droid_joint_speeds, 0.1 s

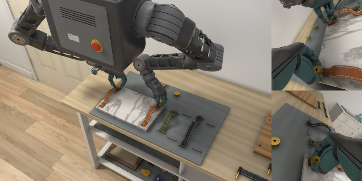R joints 43 22 -107 99 52 -104 -157, 222 -123 56, 0 0 -100, -33 -94 0, 20, tips 15 29 125, 23 64 125, 7 65 125, -10 40 63. L joints -16 52 -50 119 10 -31 10, 217 132 56, 1 0 -100, -59 81 0, 20, tips 15 -29 124, 24 -64 125, 6 -65 125, -10 -40 64. Torso joints 553. Base. Camera -665 -621 1094, 59 43 -69, 54 -84 -6

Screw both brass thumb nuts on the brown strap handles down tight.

[-0.23, 0.20, 0.50, -0.10, 0.40, 0.13, 0.71, 0.95, 0.000, 0.000, 0.000, 0.000, 0.000, 0.000, 0.000, 0.000, 0.000, 0.000, 0.000, 0.000, 0.95, 0.29, -0.82, -0.10, 1.21, 0.16, -1.23, 0.94, 0.000, 0.000, 0.000, -0.005, 0.011, 0.003, 0.000, 0.000, 0.000, 0.000, 0.000, -0.015, -0.008, 0.000, 0.000, 0.00]
